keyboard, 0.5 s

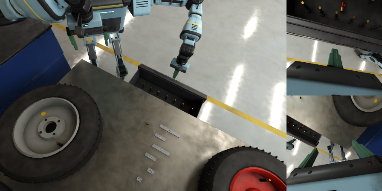R -177 480 490, 0 100 0, -96 0 -28, 110. L 277 875 634, -12 97 -22, -88 0 48, 0. Camera 974, 6 88 48, 100 -7 0

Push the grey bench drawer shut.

L> a30 f1 s55
